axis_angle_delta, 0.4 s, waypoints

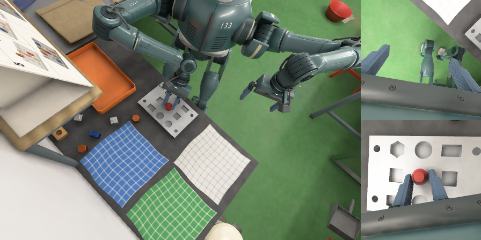R 406 -38 51, 50 -8 -87, -15 -99 0, 30. L 356 270 237, 0 0 -100, 0 -100 0, 110. Base. Camera 769 13 800, -39 2 -92, -33 93 16

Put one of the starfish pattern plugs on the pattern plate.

right position: 0.0 0.0 0.0; rotation: 0.51 0.85 0.16 0.3; gripper: 4.4
left position: 0.0 0.0 0.0
base: 0.0 0.0 0.0
